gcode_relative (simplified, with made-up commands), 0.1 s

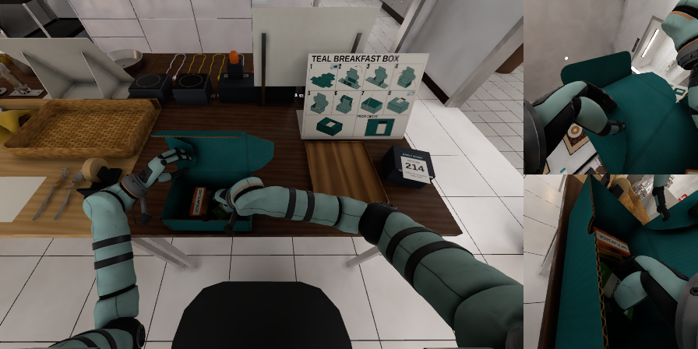R 396 109 795, 0 0 -100, 64 77 0, 42, tips 13 13 104, 17 68 105, 3 68 105. L 466 209 934, 58 -66 -47, -31 35 -88, 27, tips 13 -20 104, 18 -59 106, 3 -58 105. Base. Head 0 47. Camera 138 0 1351, 57 0 -82, 0 -100 0

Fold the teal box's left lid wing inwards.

T1 G91 G1 X0.0 Y0.0 Z0.0 A0.0 B0.0 C0.0 S27.1
T2 G91 G1 X-10.6 Y9.6 Z0.2 A0.5 B0.6 C-3.2 S27.3
